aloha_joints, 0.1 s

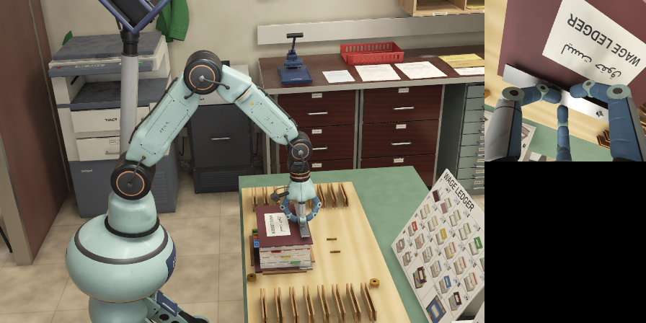R joints 1 22 107 -2 40 -87, 458 -15 115, 2 -3 -100, 3 100 -3, 21, tips 0 -15 128, 19 5 132, -20 7 132. Torso joints 241. Base. Camera 296 -1515 1058, 0 90 -44, 100 -2 -5
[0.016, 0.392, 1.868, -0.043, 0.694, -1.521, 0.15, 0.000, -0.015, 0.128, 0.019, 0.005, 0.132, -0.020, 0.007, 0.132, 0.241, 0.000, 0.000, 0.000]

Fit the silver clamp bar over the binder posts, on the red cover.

[0.017, 0.398, 1.868, -0.041, 0.689, -1.524, 0.04, 0.000, -0.017, 0.130, 0.010, 0.004, 0.127, -0.011, 0.005, 0.127, 0.241, 0.000, 0.000, 0.000]
